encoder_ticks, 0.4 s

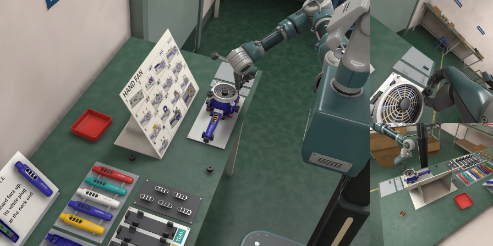R joints 83 76 -112 118 51 -98 144, 377 -407 860, -3 -3 -100, -9 -100 3, 28, tips 15 25 124, 23 68 125, 6 68 126, -10 41 64, -22 39 56. Torso joints 710. Base. Camera 184 906 1963, 21 -66 -72, -94 -35 5
2988,2909,778,3395,2632,934,3691,28,15,25,124,23,68,125,6,68,126,-10,41,64,-22,39,56,710,0,0,2048

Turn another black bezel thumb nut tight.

2963,3091,763,3496,2379,1258,3202,28,15,25,124,23,68,125,6,68,125,-10,40,66,-21,39,59,710,0,0,2048
